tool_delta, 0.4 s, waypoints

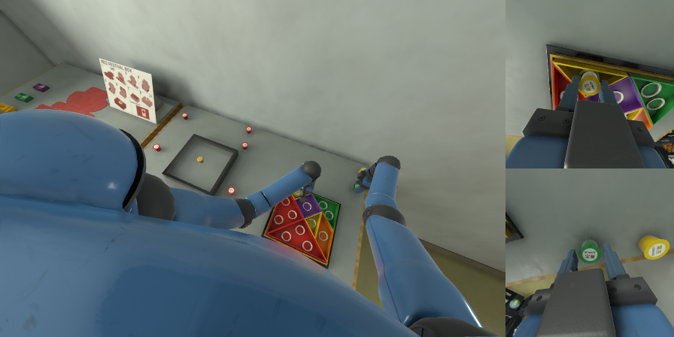R 551 814 352, -1 100 0, 48 0 88, 50. L 228 801 317, 0 100 -1, 92 0 -40, 39. Base. Camera 850, 0 87 49, 100 0 0

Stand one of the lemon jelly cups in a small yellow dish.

R500500502500499499494 L500500502499500500515 B500500500
